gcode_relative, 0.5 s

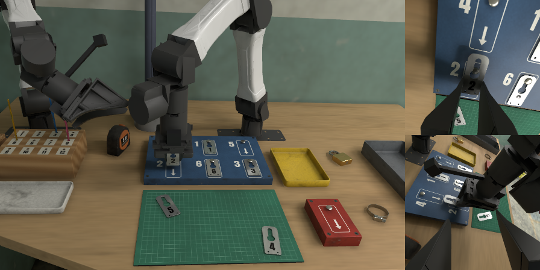R 252 -42 175, 19 83 -53, 81 18 56, 75. L 255 68 47, 0 1 -100, -2 100 1, 29. Camera 929 66 478, -87 9 -48, 7 100 5

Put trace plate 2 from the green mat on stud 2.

T2 G91 G1 X-0.6 Y1.1 Z-10.9 A0.5 B0.5 C-0.6 S24.0
